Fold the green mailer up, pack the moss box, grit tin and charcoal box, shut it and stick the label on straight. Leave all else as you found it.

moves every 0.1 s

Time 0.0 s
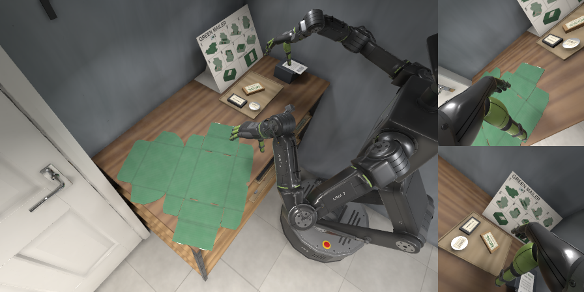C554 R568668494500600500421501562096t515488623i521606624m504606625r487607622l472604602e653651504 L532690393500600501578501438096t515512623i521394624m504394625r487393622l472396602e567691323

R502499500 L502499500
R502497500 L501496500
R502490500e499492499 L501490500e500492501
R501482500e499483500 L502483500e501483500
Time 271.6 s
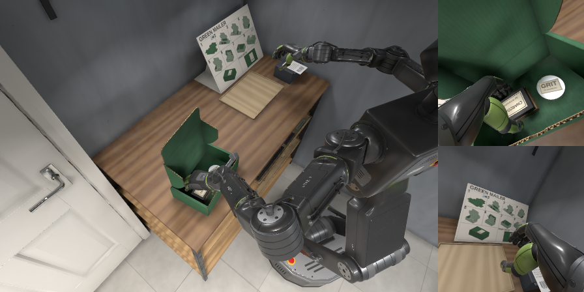C554 R570675494460589521465464586045t515517624i521576625m504577625r488577622l473579609e674650465 L487717361500600500587500451070t515496624i521410626m504411625r487411622l472409608e532624289

L502484500
L503468499
L506460497
L510457496e520477490
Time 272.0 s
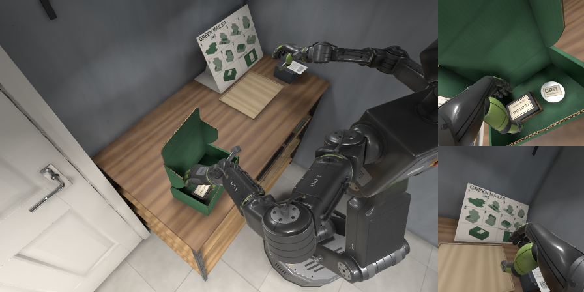C554 R570675494460589521465464586045t515517624i521576625m504577625r488577622l473579609e675650465 L488704360500600500587500450070t515496624i521410626m504411625r487411622l472409608e536617287

L515456493
R500498497501499500500t500501500r500498500l500498500 L518457494501501500500t500494500i500505500m500506500r500506500l500507501
R496493485504494501500t500508499i500496500m500498500 L519459510504504502500t500488500i500511500m500512500r500512500l500515501
R492487472508488502500t500502500i500498500m500497500l500498500 L519462528507506505500t500488500i500511500m500512500r500512500l500514501
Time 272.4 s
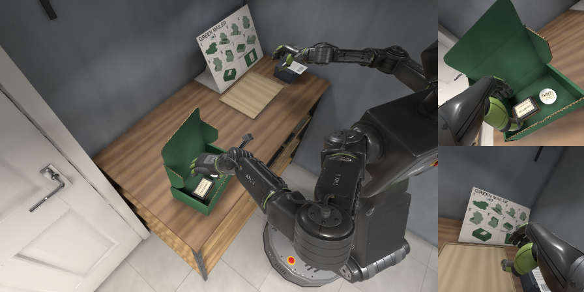C554 R568673490458588523460460582040t515521624i521574625m504576625r488576622l473578609e675650465 L496686362497600503585504447054t515488625i521418626m504419626r487419622l472420609e547607283

R490485466509485502500t500510499i500495500 L519463535508508506500t500489500i500511500m500512500r500511500l500505500
R489485465509485502500t500498500i501500500 L519462536508509505500t500492500i500505500m500506500r500505500l500504500
R489484465510485502500 L519462537508508505500t500498500i500506500m500504500r500504500e496505501
R491485468509486502500i500502500e499494501 L519463537508508506500t500497500e492508502
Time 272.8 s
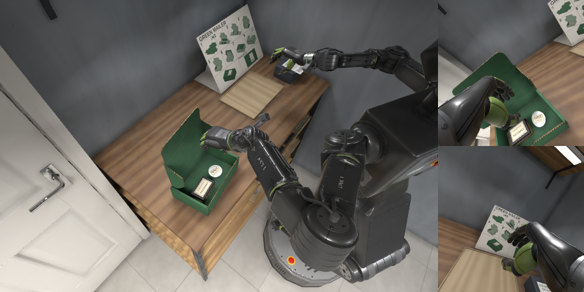C554 R563666475450583525444448565039t515521624i521574625m504574625r488575622l473577609e675649465 L504670378490598516577518438037t515480625i521427626m504428626r487427622l472426609e547607283

R495491480505491501500 L519463536508509506500t500497499i500504499m500502499e489507504
R499496493 L519462537508509506500t499500500i500501500m500501500e484507509
L519462537508509506500t500499500e481508511
R502499500500500501500 L519463537508509505500
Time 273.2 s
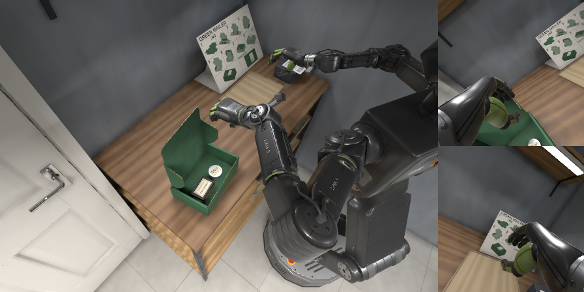C554 R562665472448582524441445560040t515519624i521574625m504574625r488575622l473577609e675648465 L511654395484594529566532432034t515478624i521429626m504429625r487428622l472426609e541610286

L519463537508508506500t500499500
L519463536508508506500
L520463536508509506500
L519465534507508505500
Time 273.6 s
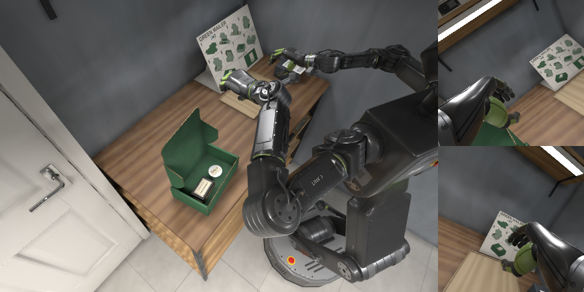C554 R562665471448582524442445560040t515519624i521574625m504574625r488575622l473577609e675648465 L519638411480589542554545429033t515477624i521429626m504429626r487428622l472426609e528615296

L512478521504505503500
R501499500 L505492506502502501500
hold
hold
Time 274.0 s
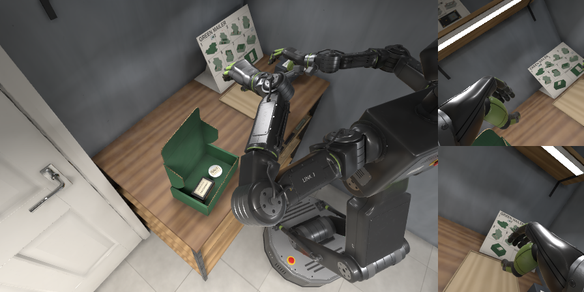C554 R561665472448582524442445560040t515519624i521574625m504574625r488575622l473577609e675648465 L521634414480587545551548429033t515477624i521429626m504429626r487428622l472426609e523618302

hold
hold
R501500501 L501500502
R501500501
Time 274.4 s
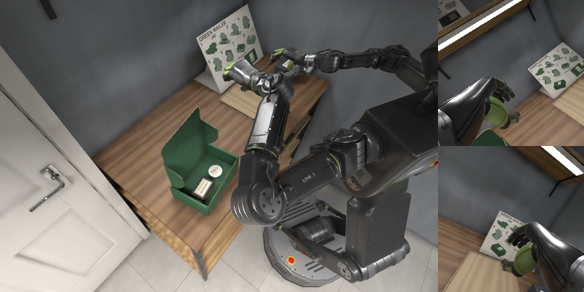C554 R561665472448582524442445560040t515519624i521574625m504574625r488575622l473577609e675648465 L520635415480587545551548429033t515477624i521429626m504429626r487428622l472426609e522618302

hold
L502498499
hold
hold
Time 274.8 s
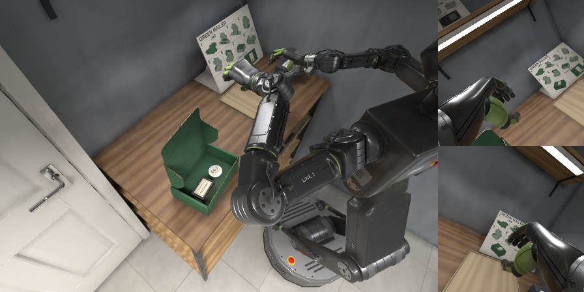C554 R561665472448582524442445560040t515519624i521574625m504574625r488575622l473577609e675648465 L521634415480587545551548429033t515477624i521429626m504429626r487428622l472426609e522618302

R501499500 B500499503
B501498510
B501495522
B501492534
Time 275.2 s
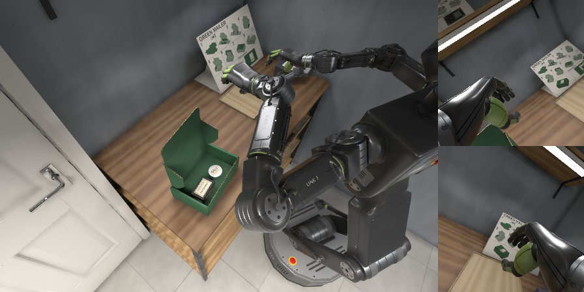C554 R557665469447582522439445557040t515519624i521574625m504574625r488575622l473577609e673648467 L519635410478587544554548431033t515477624i521429626m504429626r487428622l472426609e525618299

B502490544
L503498499500500501500 B503488553
B503485561
B503484568
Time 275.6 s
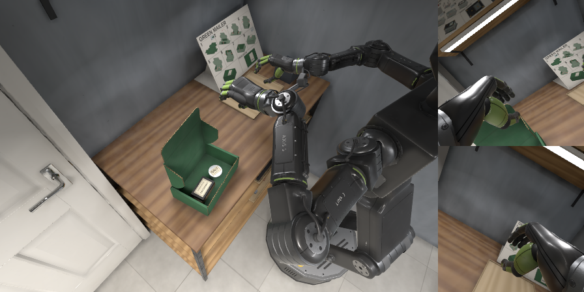C554 R544665457444582513430445546040t515519624i521574625m504574625r488575622l473577609e659648474 L517634392471587539565548441033t515477624i521429626m504429626r487428622l472426609e540618285

B504483573
B504483576
B504482578
B504482576
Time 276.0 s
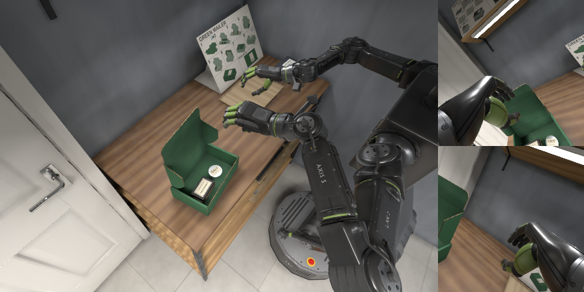C554 R530665436443582499421445529040t515519624i521574625m504574625r488575622l473577609e639648479 L518634367462587532577548458033t515477624i521429626m504429626r487428622l472426609e565618268

B504483574
B504484570
B504485565
B503487557
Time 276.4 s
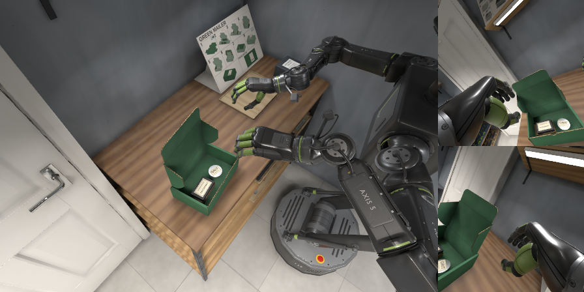C554 R522665416444582487417445512040t515519624i521574625m504574625r488575622l473577609e618648481 L525634346457587523584548475033t515477624i521429626m504429626r487428622l472426609e592618259

B502489548
B502491539
B501493528
B501496517
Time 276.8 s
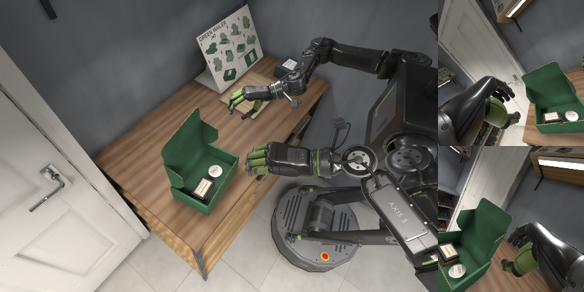C554 R519665405446582481416445503040t515519624i521574625m504574625r488575622l473577609e606648479 L529634336454587518586548484033t515477624i521429626m504429626r487428622l472426609e608618256

hold
hold
hold
hold
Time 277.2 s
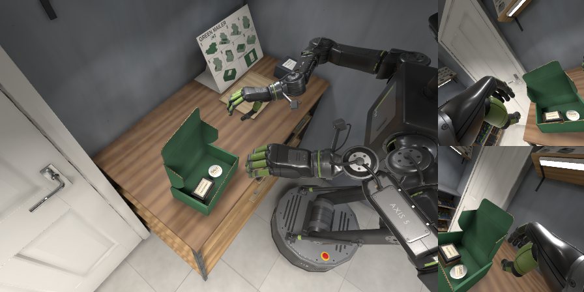C554 R519665405446582481416445502040t515519624i521574625m504574625r488575622l473577609e605648479 L529634335454587518586548484033t515477624i521429626m504429626r487428622l472426609e610618256

hold
R502506501501497502500 L494499509499501499500
R502514500502494503500 L485500517498503497500
R500519501502493503500 L481501520497503497500
